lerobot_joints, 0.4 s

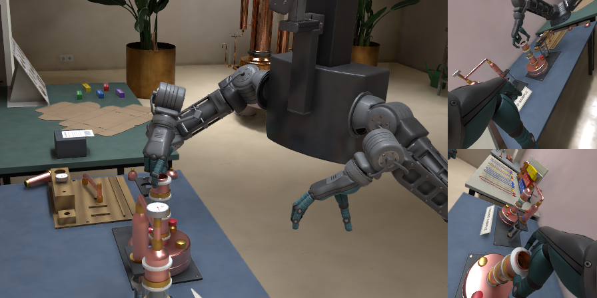R joints 45 33 -32 119 48 -97 16, 512 -130 251, 1 -7 -100, 83 55 -3, 38, tips 15 12 115, 15 86 116, 6 45 63, -11 43 55. L joints 4 57 16 131 89 -91 -18, 390 299 257, 0 -1 -100, -58 82 0, 96, tips 15 12 123, 21 -106 124, 4 -106 125, -13 -107 122. Torso joints 272. Base. Camera 1390 920 851, -68 -64 -35, -70 71 5
{"right_j1.pos": 45.3, "right_j2.pos": 32.5, "right_j3.pos": -32.4, "right_j4.pos": 118.6, "right_j5.pos": 48.5, "right_j6.pos": -97.2, "right_j7.pos": 16.2, "right_grip.pos": 40, "right_thumb_x.pos": 14.9, "right_thumb_y.pos": 12.2, "right_thumb_z.pos": 115.1, "right_index_x.pos": 14.5, "right_index_y.pos": 85.8, "right_index_z.pos": 115.9, "right_middle_x.pos": 6.1, "right_middle_y.pos": 44.7, "right_middle_z.pos": 63.2, "right_ring_x.pos": -10.7, "right_ring_y.pos": 43.3, "right_ring_z.pos": 55.3, "left_j1.pos": 4.2, "left_j2.pos": 57.4, "left_j3.pos": 16.3, "left_j4.pos": 131.0, "left_j5.pos": 88.6, "left_j6.pos": -90.5, "left_j7.pos": -17.7, "left_grip.pos": 100, "left_thumb_x.pos": 15.1, "left_thumb_y.pos": 12.0, "left_thumb_z.pos": 123.1, "left_index_x.pos": 21.1, "left_index_y.pos": -105.7, "left_index_z.pos": 124.2, "left_middle_x.pos": 4.0, "left_middle_y.pos": -106.2, "left_middle_z.pos": 125.3, "left_ring_x.pos": -12.5, "left_ring_y.pos": -106.9, "left_ring_z.pos": 121.5, "t1.pos": 272.2, "forward.pos": 0.0, "left.pos": 0.0, "turn_left.pos": 0.0}

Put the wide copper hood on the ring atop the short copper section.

{"right_j1.pos": 45.7, "right_j2.pos": 32.4, "right_j3.pos": -32.4, "right_j4.pos": 118.5, "right_j5.pos": 48.7, "right_j6.pos": -97.6, "right_j7.pos": 16.2, "right_grip.pos": 43, "right_thumb_x.pos": 15.4, "right_thumb_y.pos": 8.9, "right_thumb_z.pos": 116.7, "right_index_x.pos": 15.4, "right_index_y.pos": 86.3, "right_index_z.pos": 118.3, "right_middle_x.pos": 6.1, "right_middle_y.pos": 44.6, "right_middle_z.pos": 69.4, "right_ring_x.pos": -9.7, "right_ring_y.pos": 41.1, "right_ring_z.pos": 62.4, "left_j1.pos": 4.2, "left_j2.pos": 57.4, "left_j3.pos": 16.3, "left_j4.pos": 131.0, "left_j5.pos": 88.6, "left_j6.pos": -90.5, "left_j7.pos": -17.7, "left_grip.pos": 100, "left_thumb_x.pos": 15.0, "left_thumb_y.pos": 12.0, "left_thumb_z.pos": 123.1, "left_index_x.pos": 21.1, "left_index_y.pos": -105.6, "left_index_z.pos": 124.2, "left_middle_x.pos": 4.0, "left_middle_y.pos": -106.2, "left_middle_z.pos": 125.3, "left_ring_x.pos": -12.6, "left_ring_y.pos": -106.9, "left_ring_z.pos": 121.5, "t1.pos": 272.3, "forward.pos": 0.0, "left.pos": 0.0, "turn_left.pos": 0.0}
